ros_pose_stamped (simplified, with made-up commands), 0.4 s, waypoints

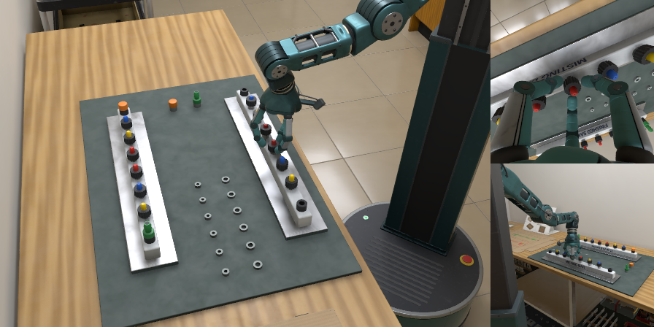R 472 -310 944, 22 -1 -98, 97 -4 22, 35, tips 0 -26 153, 22 13 152, -23 13 153. Base. Camera 1406 199 1804, -64 -40 -66, -54 84 0
pose: {position: {x: 0.4715, y: -0.3099, z: 0.9442}, orientation: {x: 0.717, y: 0.688, z: 0.078, w: 0.080}}
gripper: {position: 0.0349}
thumb: {thumb_x: 0.0000, thumb_y: -0.0258, thumb_z: 0.1527}
index: {index_x: 0.0220, index_y: 0.0127, index_z: 0.1524}
middle: {middle_x: -0.0226, middle_y: 0.0130, middle_z: 0.1526}
base: {forward: 0.0000, left: 0.0000, turn_left: 0.000}

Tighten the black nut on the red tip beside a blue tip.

pose: {position: {x: 0.4721, y: -0.3102, z: 0.9432}, orientation: {x: 0.312, y: 0.946, z: 0.085, w: 0.025}}
gripper: {position: 0.0351}
index: {index_x: 0.0220, index_y: 0.0130, index_z: 0.1524}
middle: {middle_x: -0.0225, middle_y: 0.0133, middle_z: 0.1525}
base: {forward: 0.0001, left: 0.0000, turn_left: 0.000}
